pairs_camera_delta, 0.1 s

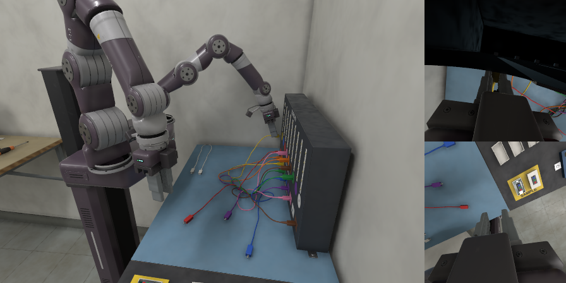R -120 122 563, 7 93 37, -46 36 -81, 26. L 296 -39 1117, 33 89 32, -17 39 -91, 15. Base. Camera 562, -3 -92 -40

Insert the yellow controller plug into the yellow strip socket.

R: position x=+0 y=+0 z=+0 | L: position x=+4 y=+0 z=+0 rotation rx=+0.0 ry=+0.0 rz=-0.1 grip=-15 | base forward=+0 left=+0 turn_left=+0.0
